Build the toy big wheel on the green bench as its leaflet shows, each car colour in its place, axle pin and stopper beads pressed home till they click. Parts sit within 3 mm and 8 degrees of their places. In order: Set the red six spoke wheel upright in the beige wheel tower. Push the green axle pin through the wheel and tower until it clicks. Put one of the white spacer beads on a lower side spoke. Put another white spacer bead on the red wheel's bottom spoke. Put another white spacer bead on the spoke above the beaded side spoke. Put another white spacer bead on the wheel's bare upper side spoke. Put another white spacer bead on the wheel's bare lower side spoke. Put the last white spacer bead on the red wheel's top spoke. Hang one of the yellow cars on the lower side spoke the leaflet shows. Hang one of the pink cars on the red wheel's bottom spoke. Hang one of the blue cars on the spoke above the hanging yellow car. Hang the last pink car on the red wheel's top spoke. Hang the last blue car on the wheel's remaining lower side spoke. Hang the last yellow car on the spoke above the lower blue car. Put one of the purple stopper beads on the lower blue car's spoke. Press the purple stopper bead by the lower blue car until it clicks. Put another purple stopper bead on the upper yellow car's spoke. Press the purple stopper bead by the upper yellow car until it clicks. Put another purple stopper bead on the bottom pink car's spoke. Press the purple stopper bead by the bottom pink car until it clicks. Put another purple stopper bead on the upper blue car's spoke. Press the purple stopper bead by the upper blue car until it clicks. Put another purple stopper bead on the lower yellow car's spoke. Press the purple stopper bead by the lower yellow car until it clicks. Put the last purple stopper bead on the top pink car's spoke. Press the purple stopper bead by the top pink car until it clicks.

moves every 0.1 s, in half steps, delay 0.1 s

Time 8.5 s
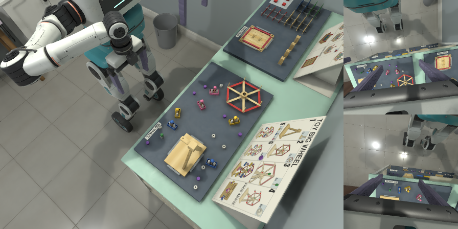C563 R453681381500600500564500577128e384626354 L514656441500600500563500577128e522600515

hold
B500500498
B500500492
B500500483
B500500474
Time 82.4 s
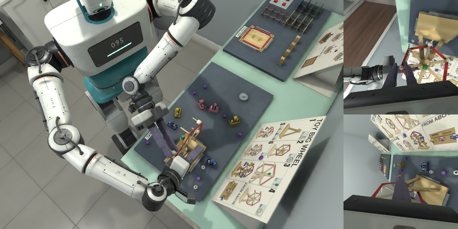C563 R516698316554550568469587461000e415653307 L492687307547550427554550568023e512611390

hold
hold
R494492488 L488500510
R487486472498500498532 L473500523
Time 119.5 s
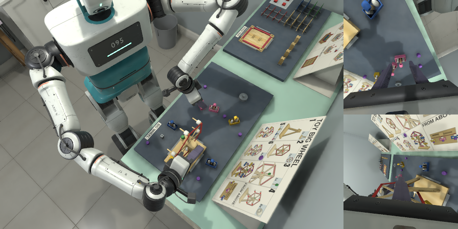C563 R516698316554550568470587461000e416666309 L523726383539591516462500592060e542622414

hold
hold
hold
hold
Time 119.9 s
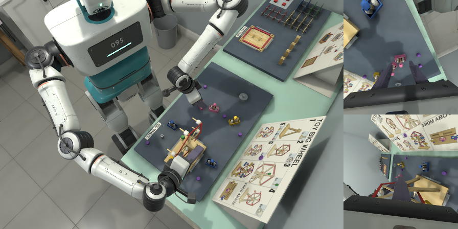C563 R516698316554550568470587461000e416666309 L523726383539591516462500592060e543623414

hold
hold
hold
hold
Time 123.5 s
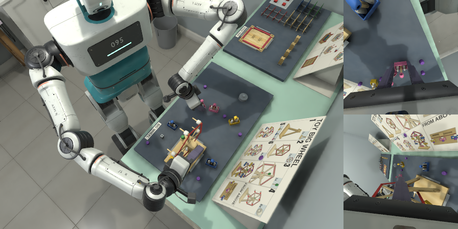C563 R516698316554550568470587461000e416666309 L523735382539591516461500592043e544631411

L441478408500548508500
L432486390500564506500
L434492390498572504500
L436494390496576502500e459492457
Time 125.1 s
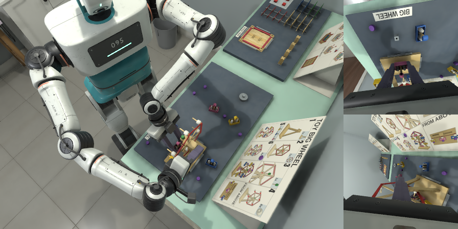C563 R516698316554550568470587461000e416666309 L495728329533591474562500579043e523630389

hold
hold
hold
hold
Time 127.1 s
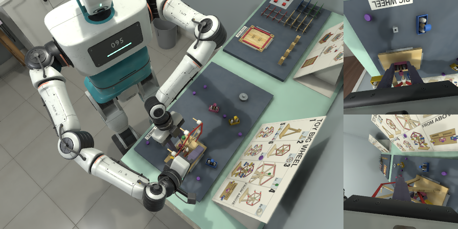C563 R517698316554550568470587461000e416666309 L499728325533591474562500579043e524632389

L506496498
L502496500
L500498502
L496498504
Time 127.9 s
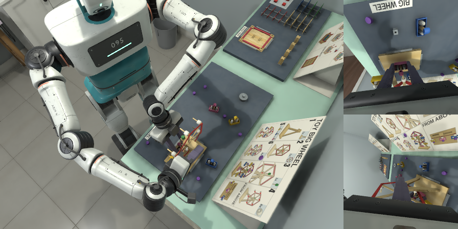C563 R516698316554550568470587461000e416666309 L498728326534590474562500579043e524631389

L492500506
L492500506
L492500506
L492500506
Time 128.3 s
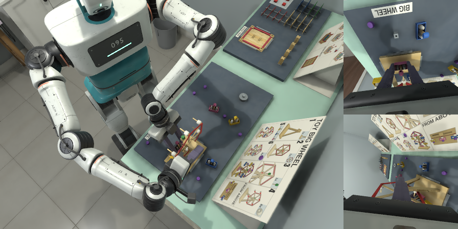C563 R516698316554550568470587461000e416666309 L496728328534590474562500579043e523631389

L494500504
hold
hold
hold
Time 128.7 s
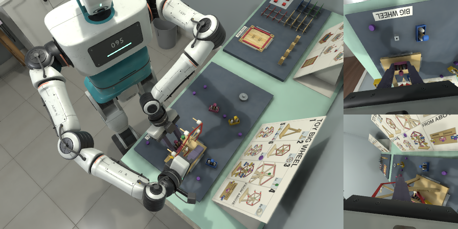C563 R516698316554550568470587461000e416666309 L495728328533590474562500579043e523631388

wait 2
L502500500
L506500496
L508500494
L506502496
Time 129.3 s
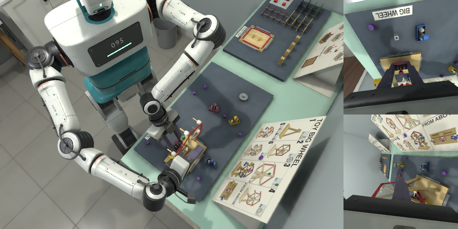C563 R516698316554550568470587461000e416666309 L496728328534590474562500579043e523631389

L506502496
L508500494
L510500492
L510500492
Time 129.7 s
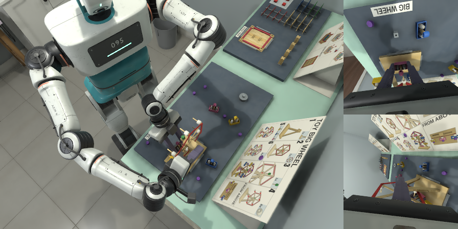C563 R516698316554550568470587461000e416666309 L497728327534590474562500579043e524631389

L510500494
L508500494
L508500494
L510498492
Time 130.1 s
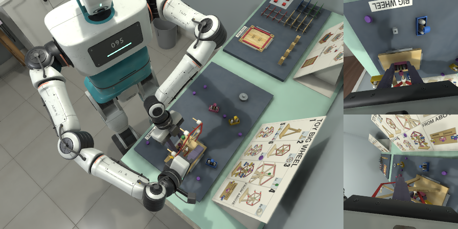C563 R516698316554550568470587461000e416666309 L499728325533591474562500579043e524631389

L512498492
R500500500 L500500500
L500500502
hold
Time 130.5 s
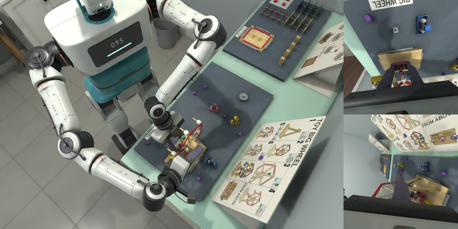C563 R516698316554550568470587461000e416666309 L499728325533591474562500579043e524632389

hold
hold
hold
L500498502
L498498504
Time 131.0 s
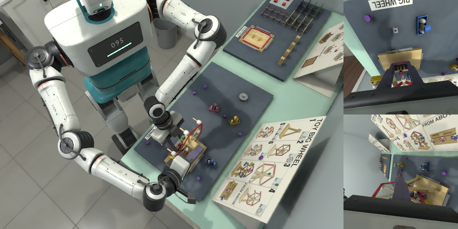C563 R516698316554550568470587461000e416666309 L499728325533590474562500579043e524632389

R498502500500500502500 L496498504
L492500504
R500500500 L490500506
L492500506
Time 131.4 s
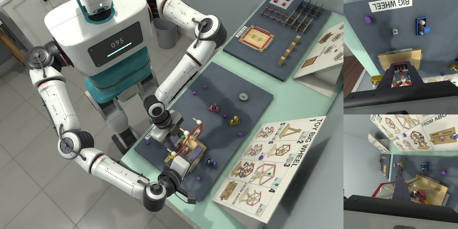C563 R516698316553550568469587461000e416666309 L499728326534590474562500579043e524631389

L494500506
L492500506
L492498506
L494498506
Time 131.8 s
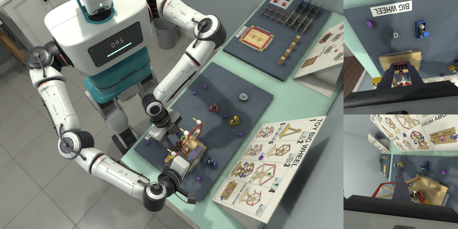C563 R516698316553550568469587461000e416666309 L497728327533590474562500579043e524631389

L494500504502500502500
L496500502
L498500502500500500500
hold
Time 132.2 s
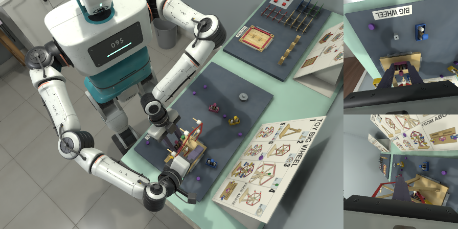C563 R516698316553550568469587461000e416666309 L496728328533591474562500579043e524631389

hold
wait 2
L502500498
L504502496
L506502496
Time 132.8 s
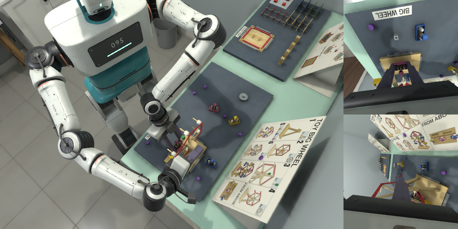C563 R516698316553550568469587461000e416666309 L496728328533591474562500579043e524631389

L506502496
L506500494
L508500494
L510500494
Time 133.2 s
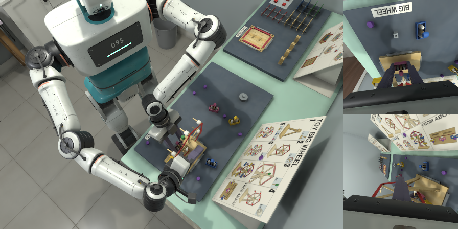C563 R516698316553550568469587461000e416666309 L497728327533591474562500579043e524631389

L510500494
L508500494
L508500492
L510500492
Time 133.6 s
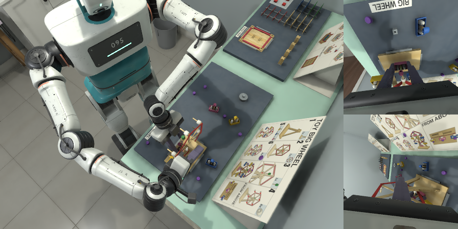C563 R516698316553550568469587461000e416666309 L499728326533591474562500579043e524632389

L512500492
L500500502
hold
hold
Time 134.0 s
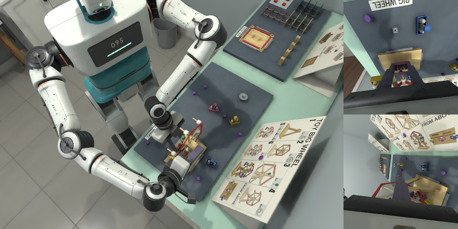C563 R516698316554550568469587461000e416666309 L499728325533591474562500579043e524632389

hold
hold
hold
L498498500
L496498502
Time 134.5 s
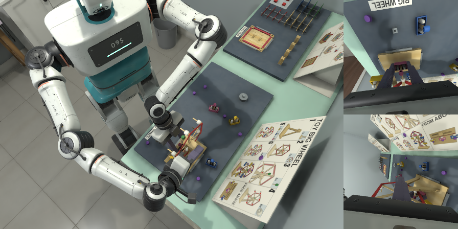C563 R516698316553550568469587461000e416666309 L499728325533591474562500579043e524632389

L494500504
L494500504
L492500506
L492500506
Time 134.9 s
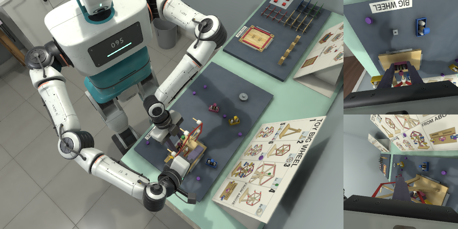C563 R516698316553550568469587461000e416666309 L498728326533591474562500579043e524632389

L492500506
L492500504
L494500504
L494500506
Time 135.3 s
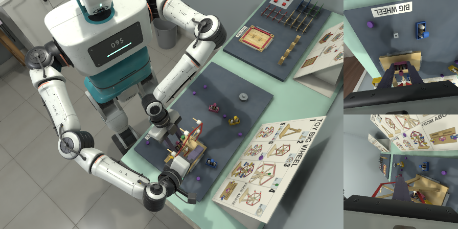C563 R516698316553550568469587461000e416666309 L497728327533591474562500579043e524631389

L494498504
L496498502
L498500502
hold
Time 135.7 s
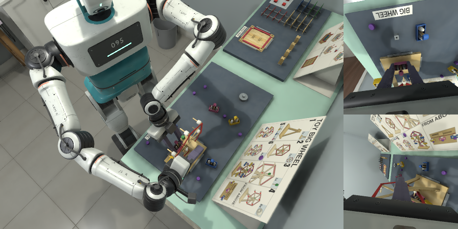C563 R516698316553550568469587461000e416666309 L495728328533591474562500579043e523631389

hold
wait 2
L500508500
L500516500
L500518500
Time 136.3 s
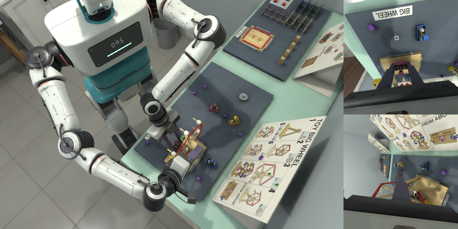C563 R516698316553550568469587461000e416666309 L495728328533591474562500579043e523632389

L500516500
L500512500
L500506500
hold
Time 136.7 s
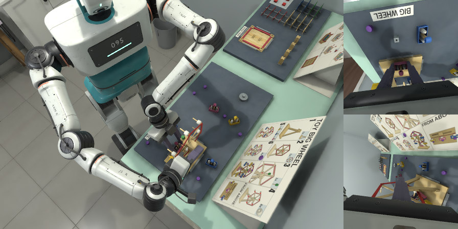C563 R516698316553550568469587461000e416666309 L495732328533591474562500579043e523634388

L498502500500500500513
hold
L500500500
hold
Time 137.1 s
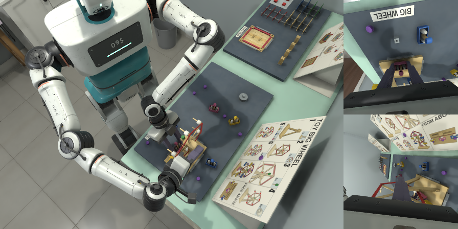C563 R516698316553550568469587461000e416666309 L495732328533591474562500579043e523634388

hold
hold
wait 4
L502502498
L504506496
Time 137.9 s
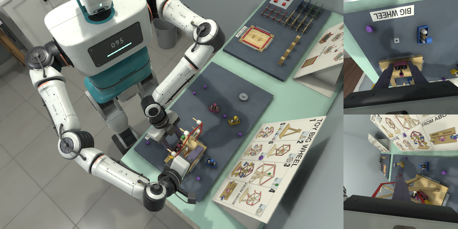C563 R516698316553550568469587461000e416666309 L495732328533591474562500579056e523634388

L504506498
L502504498
hold
hold
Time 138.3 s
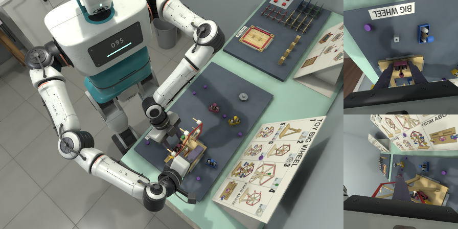C563 R516698316553550568469587461000e416666309 L496733328533591474562500579056e523635388

L500500500500500500460
L500500500500500500460
L500500500500500500460
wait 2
L500500500500500500490
L500500500500500500490
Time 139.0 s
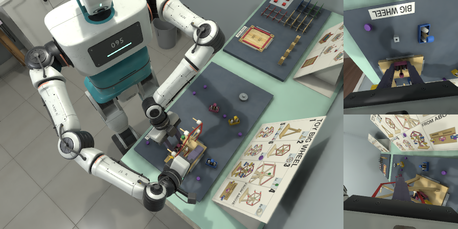C563 R516698316553550568469587461000e416666309 L496733328533591474562500579043e523635388

L500500500500500500490
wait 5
L498494502
L496488504
L498482506
L500480508
L502482506
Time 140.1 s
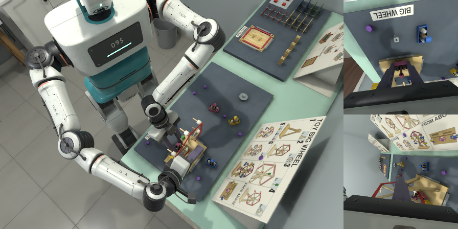C563 R516698316553550568469587461000e416666309 L496731328533591474562500579043e523633388

L502486502
hold
hold
hold
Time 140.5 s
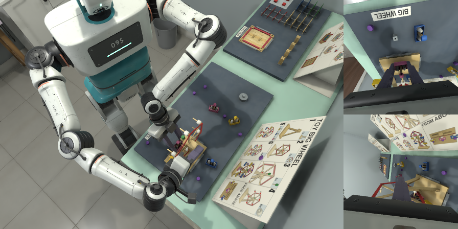C563 R516698316553550568469587461000e416666309 L496728329533591474562500579043e524631389

L500500500
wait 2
L504500496
L510500492
L510502494
L508502496
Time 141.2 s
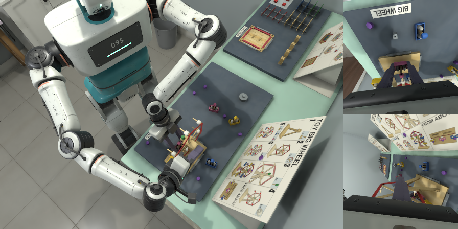C563 R516698316553550568469587461000e416666309 L497728328533591474562500579043e524631389

L508500494
L510500492
L514500490
L516500487
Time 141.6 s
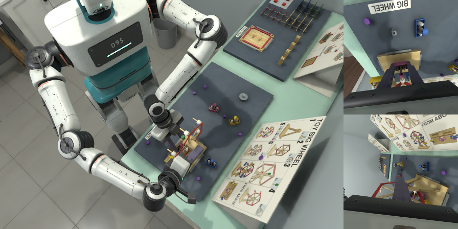C563 R516698316553550568469587461000e416666309 L499728326533591474562500579043e525632390

L514500488
L510500492
L506500496
hold
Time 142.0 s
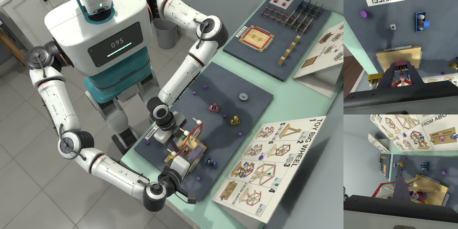C563 R516698316553550568469587461000e416666309 L502728324533591474562500579043e526632390

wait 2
L500498500500500500510
L500498500500500500508
L500500500
hold
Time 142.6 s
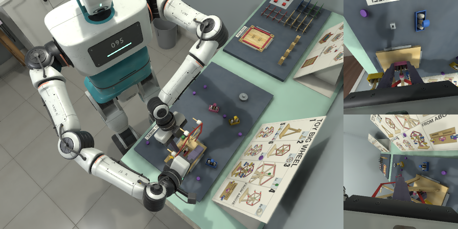C563 R516698316553550568469587461000e416666309 L502728324533591474562500579044e526632390

hold
hold
hold
hold
L486500510
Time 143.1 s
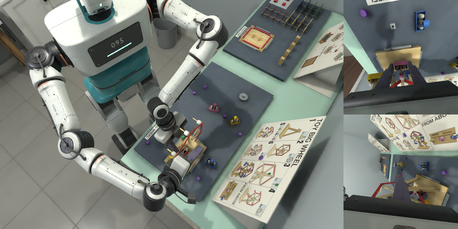C563 R516698316553550568469587461000e416666309 L502728324533591474562500579051e526632390

L473500523500498500509
L463492535500486504500
L459484545502472508500
L475472545502452512500
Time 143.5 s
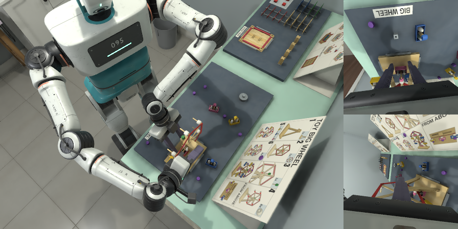C563 R516698316553550568469587461000e416666309 L496727330533591477555501583057e525632390

L495462542504434514500
L503462540506426512500e496482502
L501470538506424508500
L495480542504424504500
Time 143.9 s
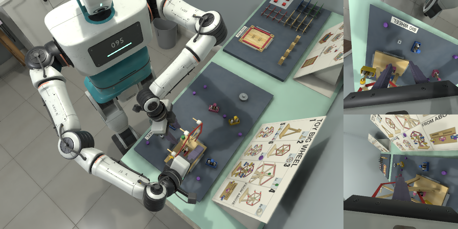C563 R516698316553550568469587461000e416666309 L494719340532595496508501600060e524628390

R500500500 L492492546506424500500
L486502548506424496500
L482510547508426494500
L483522543508432490500
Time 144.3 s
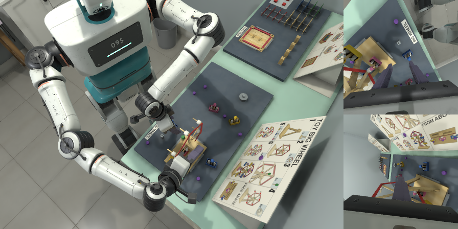C563 R516698316553550568469587461000e416666309 L491718350528594518452498588060e522629389

L485532535508438488500
L491534522506454490500
L496528510502472494500
L498516504500488496500
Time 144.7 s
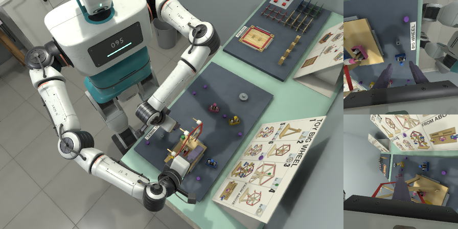C563 R516698316553550568469587461000e416666309 L489725356525591534420499561060e519634385

hold
L500500498500500500500
hold
hold
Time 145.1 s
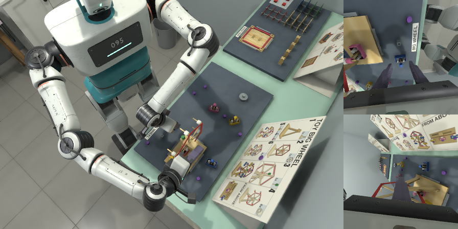C563 R516698316553550568469587461000e416666309 L489726356525591534418500558060e518635384

hold
L500518500
L500534502
L500540502
L500538500
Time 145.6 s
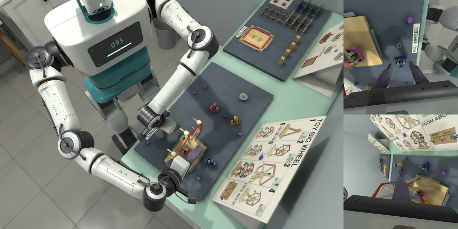C563 R516698316553550568469587461000e416666309 L489730357524591535419500558060e518638384

L500530500
L500518500
hold
hold
